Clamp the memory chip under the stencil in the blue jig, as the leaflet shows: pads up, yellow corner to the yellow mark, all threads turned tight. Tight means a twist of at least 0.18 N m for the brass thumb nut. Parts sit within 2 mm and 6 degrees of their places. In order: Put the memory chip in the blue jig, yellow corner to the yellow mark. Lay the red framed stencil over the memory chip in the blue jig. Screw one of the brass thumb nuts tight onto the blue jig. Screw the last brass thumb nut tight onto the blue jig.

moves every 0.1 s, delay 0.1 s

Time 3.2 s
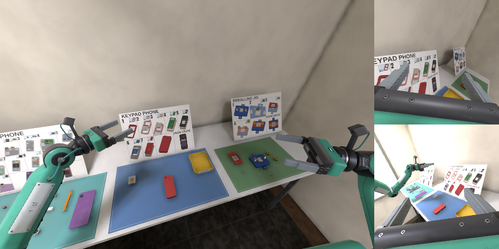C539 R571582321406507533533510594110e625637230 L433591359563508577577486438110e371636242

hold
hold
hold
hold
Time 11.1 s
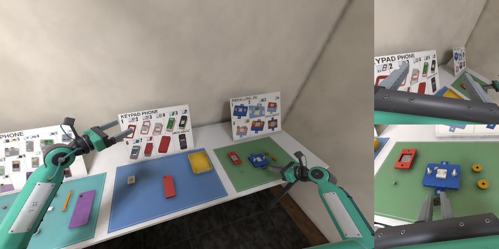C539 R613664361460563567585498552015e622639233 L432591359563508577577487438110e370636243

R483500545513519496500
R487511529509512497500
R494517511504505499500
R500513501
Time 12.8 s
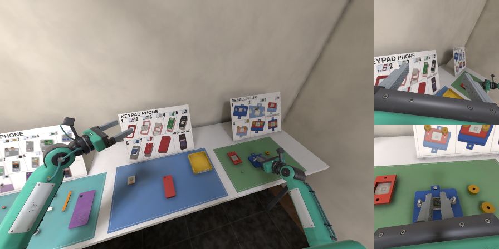C539 R607668379483551584595486528015e605650241 L432591359563508577577486438110e370636243

hold
R500501499
hold
R500502499
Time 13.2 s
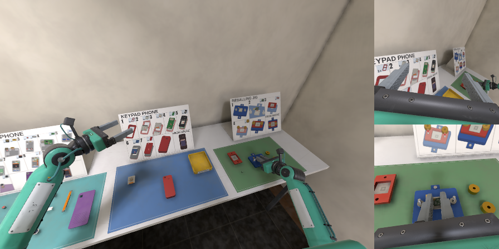C539 R607669379483551584595486528015e605650241 L432591359563508577577486438110e370636243

hold
R500499499
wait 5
R499499499
R499500499
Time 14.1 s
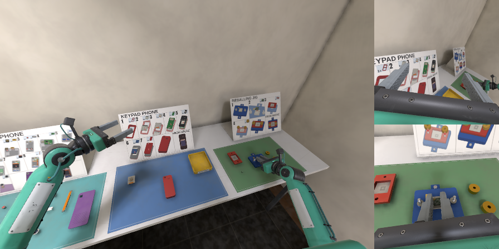C539 R607669379483551584595486528015e605651241 L432591359563508577577486438110e370636243

R499500498
R499500497
hold
hold
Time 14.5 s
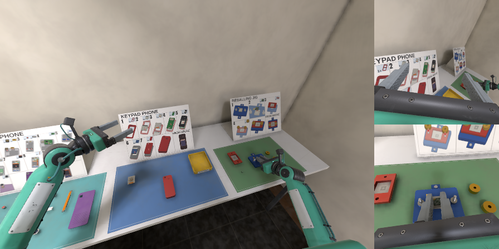C539 R607669379483551585595486528015e605651240 L432591359563508577577486438110e370636243

R500499499500500500500
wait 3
R500499499500500500506
hold
R500498499
R500489498
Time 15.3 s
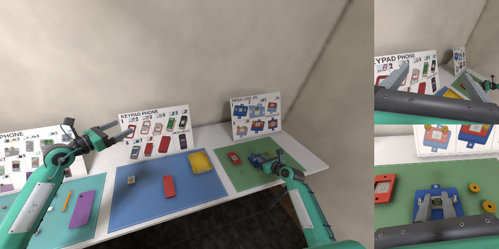C539 R607669379483551585595486527021e604651241 L432591359563508577577486438110e370636243

R500477498
R500472498
R500475499
R500484500
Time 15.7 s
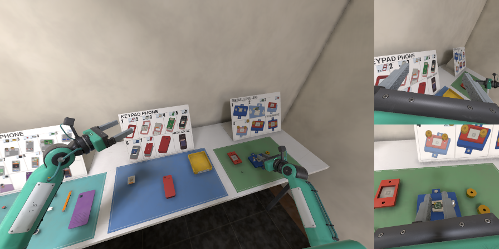C539 R607662378483551585595486528021e605650241 L432591359563508577577486438110e370636243

hold
hold
R499499499500500500500
hold
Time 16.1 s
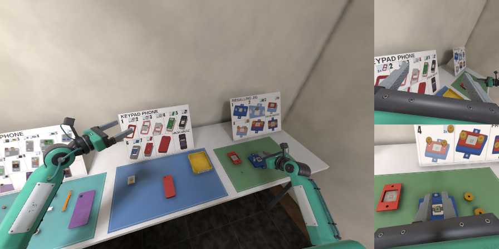C539 R607658378483551584595486528021e606650242 L432591359563508577577486438110e370636243

R499499499500499500540
R493497500498491500540
R484495500496481500540
R475496501495470500540
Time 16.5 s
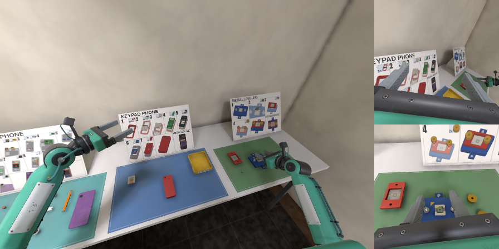C539 R605658379476552582592487536061e608649242 L432591359563508577577486438110e371636243

R468500501493461500538
R465503502492456499500
R463503501492454498500
R462503501493453497500
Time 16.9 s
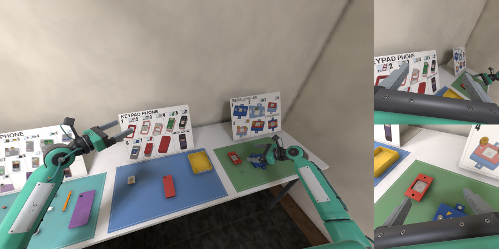C539 R591659380438560551558492581108e622638257 L432591359563508577577486438110e370636243

R461504500494452496500
R462506500495454495500
R464508500496456494500
R474512500497468495500
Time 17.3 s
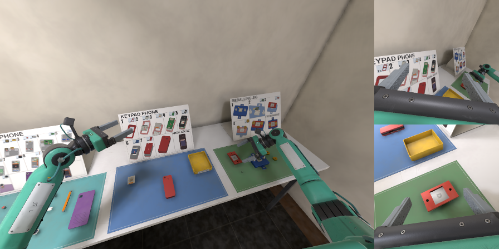C539 R575662380426567497493498600108e618629285 L432591359563508577577486438110e370636242

R486516500498482497500
R495513498500493498500
R499505498
hold
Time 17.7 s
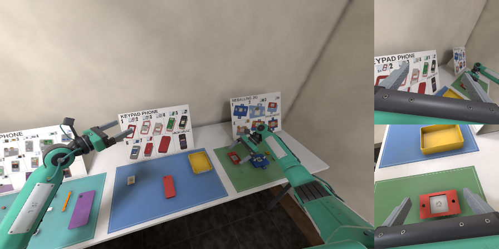C539 R570667380431569478469500595108e609624299 L432591359563508577577486438110e370636242

hold
hold
hold
R500505499500500500496
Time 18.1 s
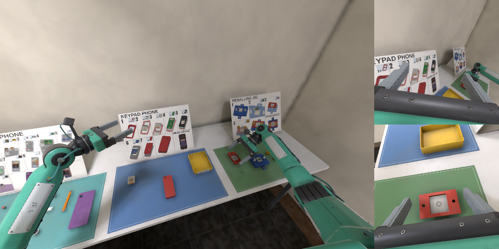C539 R569668380432570478470500595108e609625299 L432591359563508577577486438110e370636242

R500510499
R499513499
R499511499
R500507499
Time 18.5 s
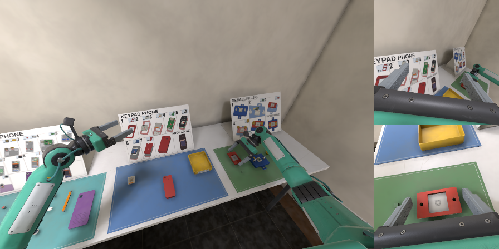C539 R569672380431569478470500595104e608625299 L432591359563508577577486438110e370636242

hold
hold
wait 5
R500499499500500500473
hold
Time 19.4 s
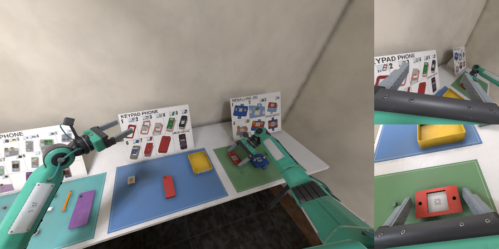C539 R569674380432570478470500595104e607626300 L432591359563508577577486438110e370636242

hold
hold
R501489498500501500500
R504473498500504500500
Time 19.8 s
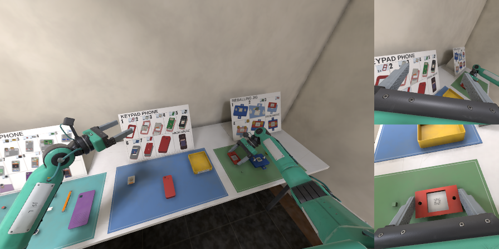C539 R570673380432569478470500595087e607626300 L432591359563508577577486438110e370636242

R513467497500517500500
R526475494500534500500
R537486491501546501500
R540492491501550501500
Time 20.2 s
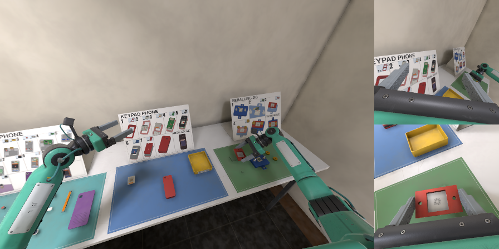C539 R577663379429570502504501600087e617627288 L432591359563508577577486438110e370636242

R539496492501550501500
R538499492501550500500e511513437
R537499492501548500500e500514446
R534500492500545500500
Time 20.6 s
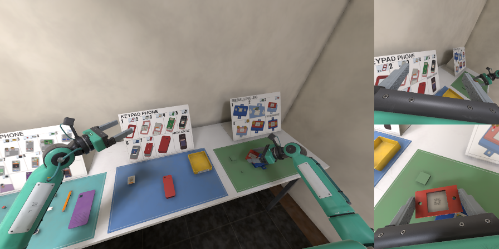C539 R594661376448570550569500572087e627632259 L432591359563508577577486438110e370635243

R529502493500538500500e481520470
R519505495501527500500e470526484
R511506497500516500500e472522494
hold
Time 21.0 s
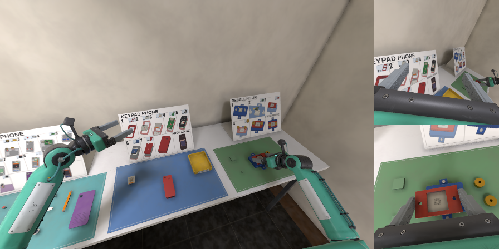C539 R604663374477569569595501531087e620641245 L432591359563508577577486438110e370636243

hold
R500499500500500499500
R500499499
R499499499
